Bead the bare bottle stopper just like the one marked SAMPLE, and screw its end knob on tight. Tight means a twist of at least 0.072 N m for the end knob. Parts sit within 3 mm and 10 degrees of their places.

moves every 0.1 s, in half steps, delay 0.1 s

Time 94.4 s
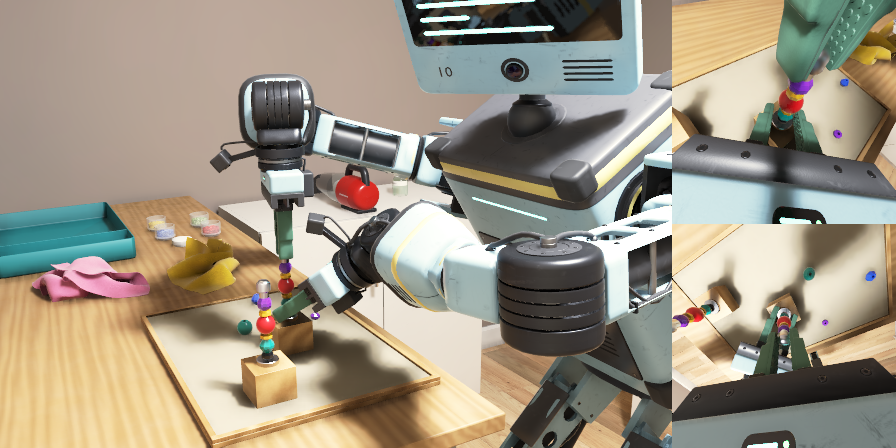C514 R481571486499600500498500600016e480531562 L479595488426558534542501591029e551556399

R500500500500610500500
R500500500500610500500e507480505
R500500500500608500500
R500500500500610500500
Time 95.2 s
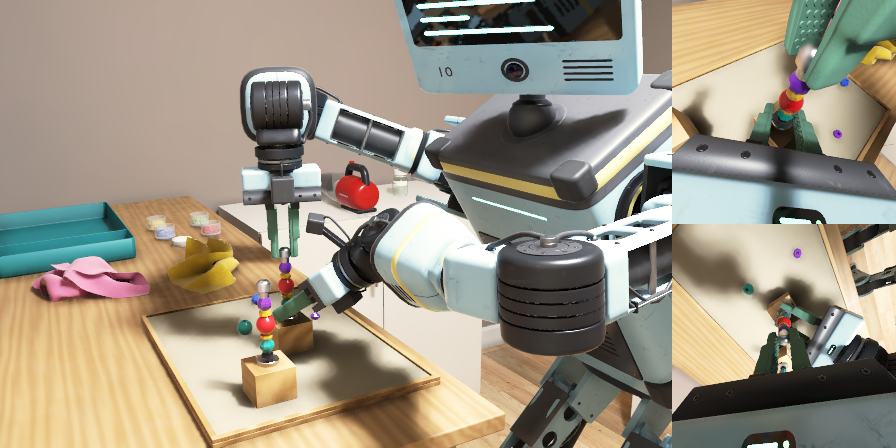C514 R481571486500600500600500493016e483523563 L479595488426558534542501591029e550556399

R500498500500592500500
R500498500499564502500
R500500500499548502500
R500498500500542500500
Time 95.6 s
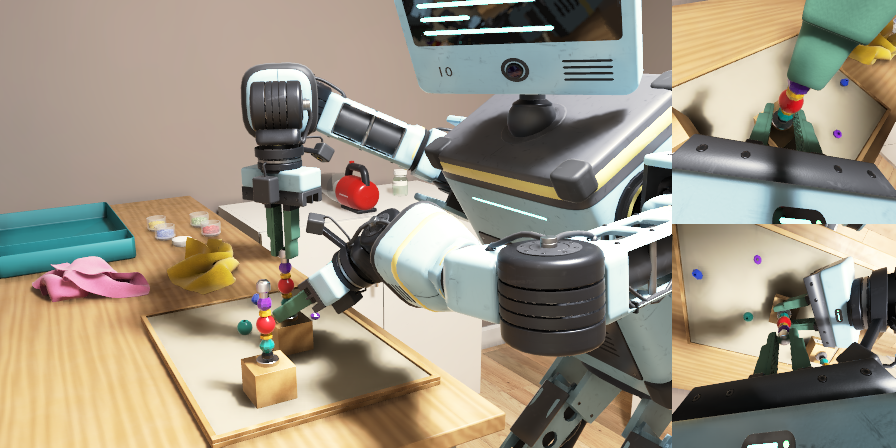C514 R481571486499600500578500437016e484520564 L479595488426558534542501591029e551556399

R500498500500534500500
R500498500500524500500
R500498500500516500500
R500498500500514500500
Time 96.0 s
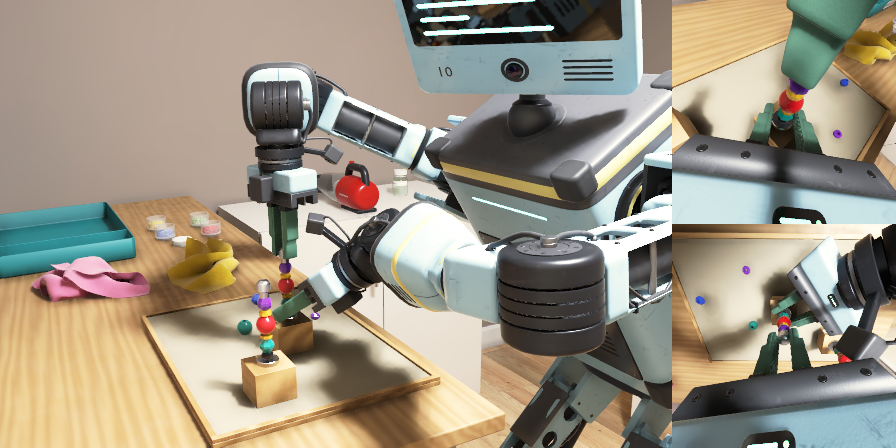C514 R481571486500600500562500421017e485519564 L479595488426558534542501591029e551556399

R500498500500514500500
R500498500500514500500
R500498500500510500500
hold
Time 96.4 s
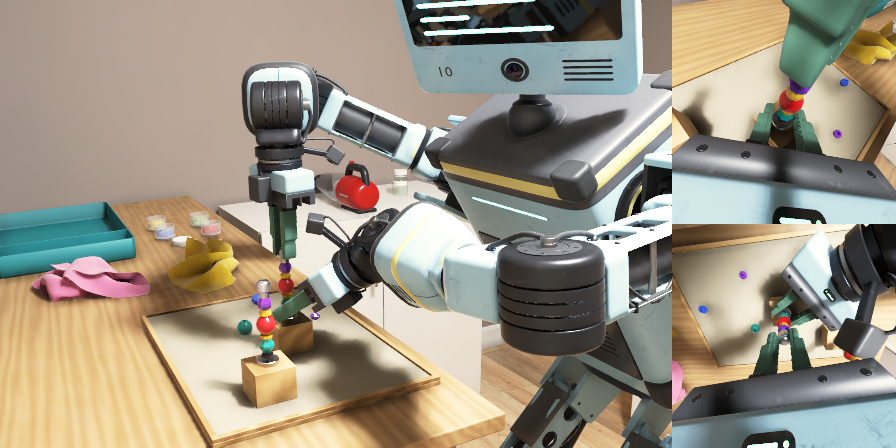C514 R481571486500600500554500416017e485519564 L479595488426558534542501591029e551556399

hold
hold
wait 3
R500498500500516500500
R500498500500534500500
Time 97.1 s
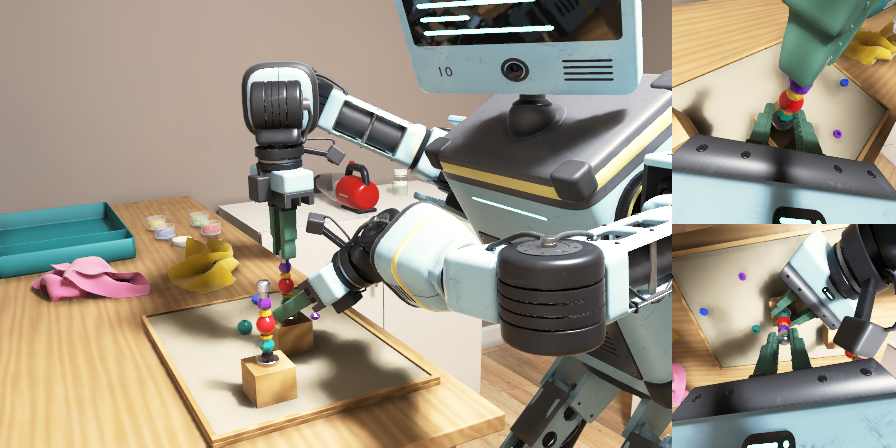C514 R481571486500600500549500413017e485519564 L479595488426558534542501591029e551556399

R500498500500540500500e509484499
R500498500500540500500
R502496501500540500500
R500498500500538500500
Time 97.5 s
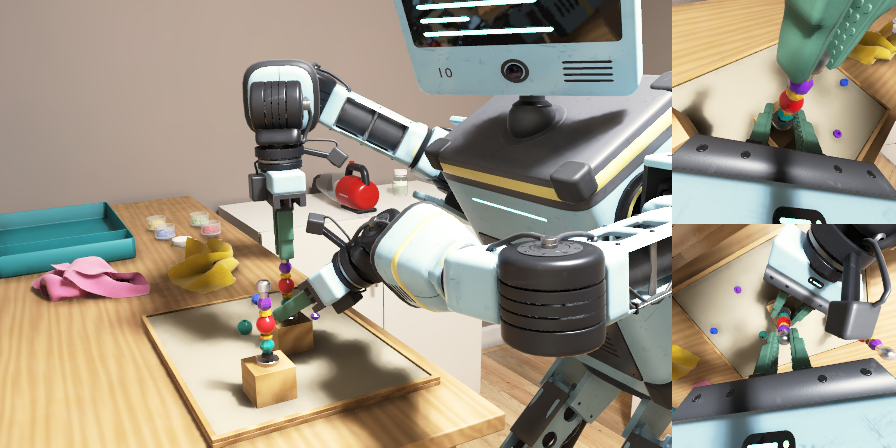C514 R481571486500600500521500402017e487516564 L479595488426558534542501591029e551556398

R500498500500524500500
hold
hold
R500498500500500500523 L500500500500500500523
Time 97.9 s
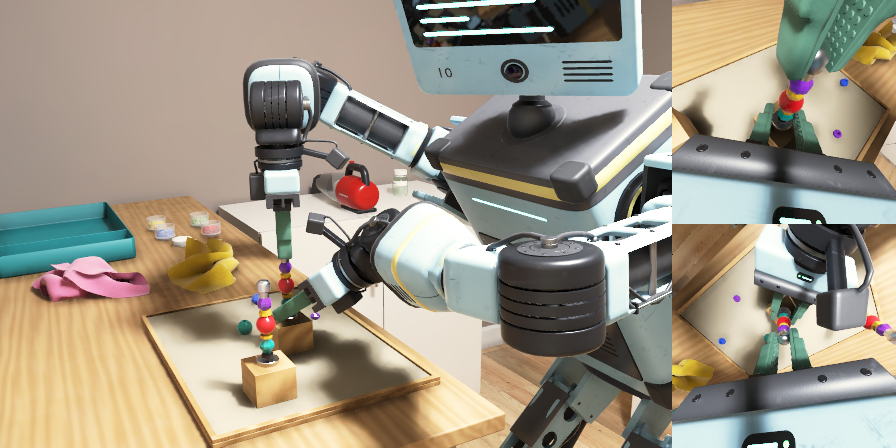C514 R481571486500600499511500401017e487516564 L479595488426558534542501591029e551556398

hold
hold
hold
R500498500 L503498499
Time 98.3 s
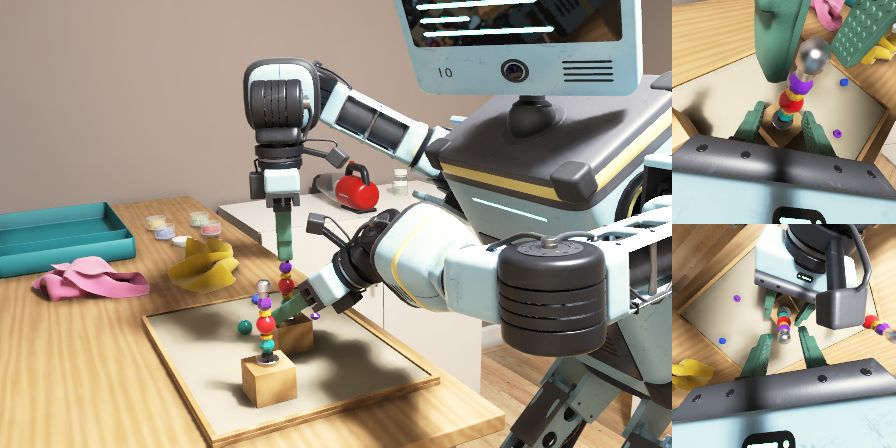C514 R481571486500600499511500401040e487515564 L479595488426558534543501591052e551556398

R500484500 L514486493
R500466500 L528470486
R500444500 L545450480
R500430500e504490495 L553432477e531450468
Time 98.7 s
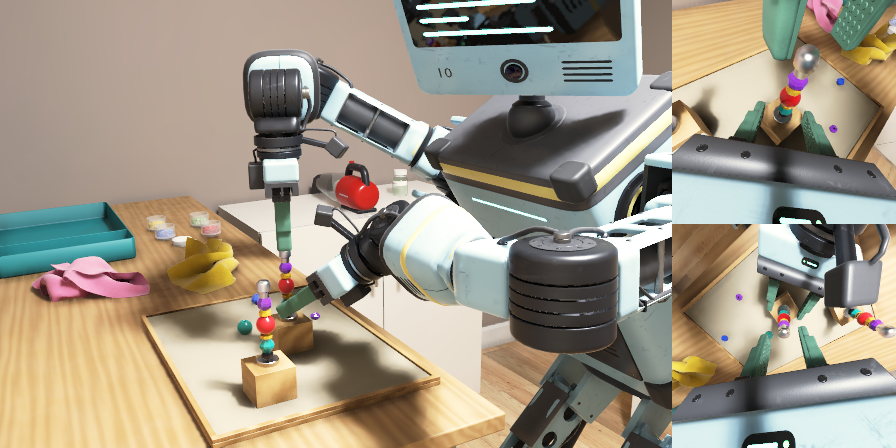C514 R480563486500600499511499401040e488513563 L485589485426558534542501591052e554552394

R502428501e506490492 L547422481e533438475
R500434500e506492496 L535420484e529440482
R500448500e513480490 L524436490e520456489
R498464499e512480492 L513454495e516468494
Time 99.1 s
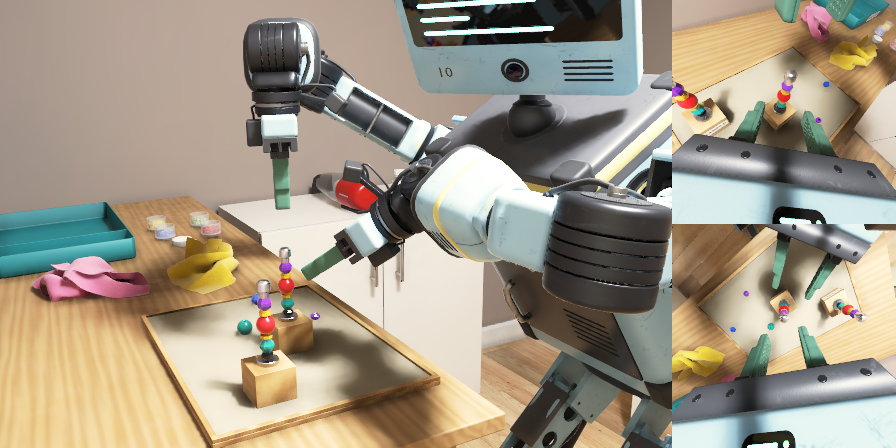C514 R481549486500600499511499401040e490510562 L493573481426558534542501591052e560540390

R500482500 L508478497
hold
hold
hold
hold
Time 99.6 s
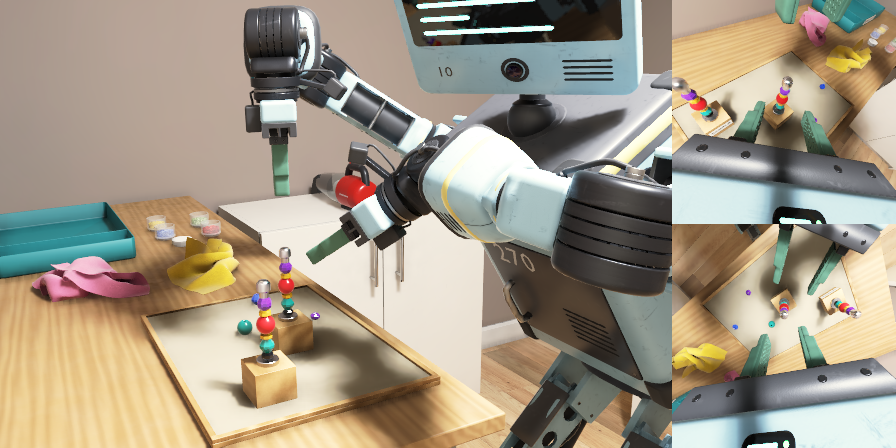C514 R481547486500600500511500401040e491509561 L494570481426558534542501591052e562538390

hold
R498502499
hold
hold
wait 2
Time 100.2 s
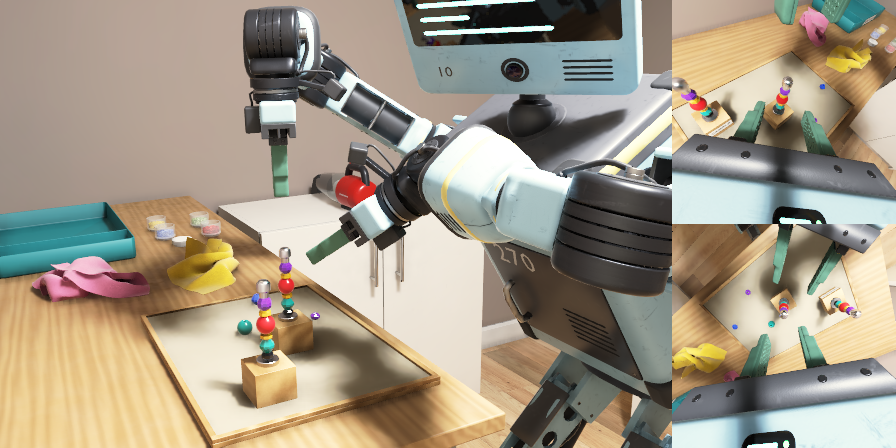C514 R480547486500600500511500401040e491509561 L494570481426558534542501591052e561538390

hold
hold
hold
hold
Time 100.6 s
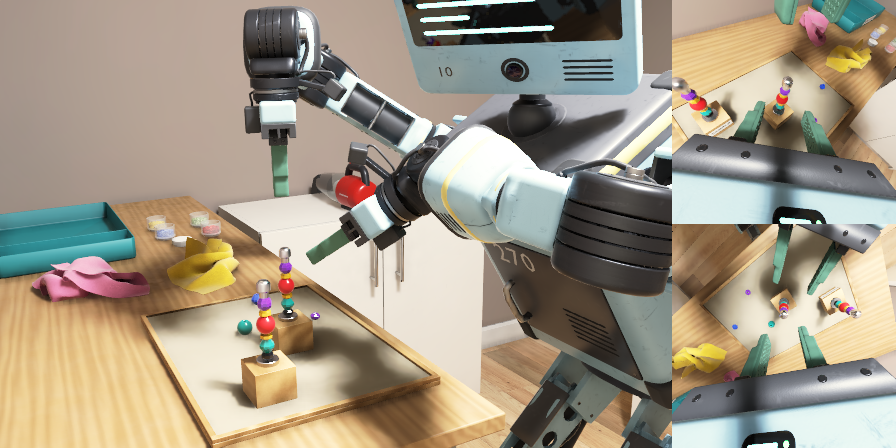C514 R480547486500600500511500401040e491509561 L494570481426558534542501591052e561538390

hold
hold
hold
hold
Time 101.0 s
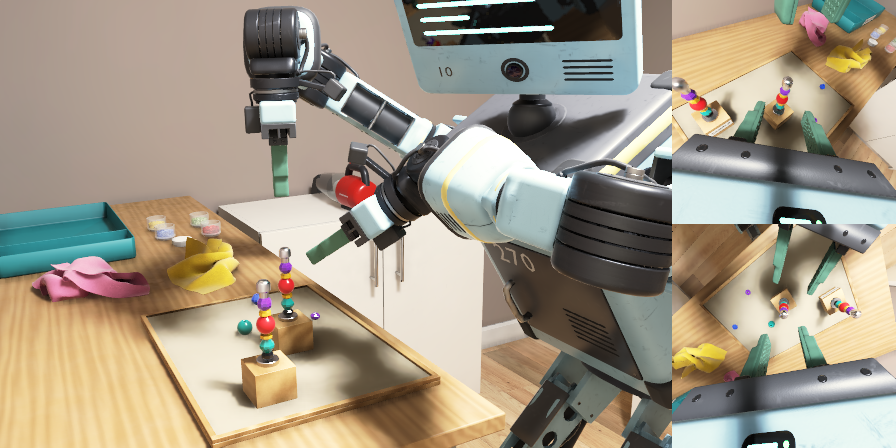C514 R480547486500600500511500401040e491509561 L494570481426558534542501591052e561538390

done
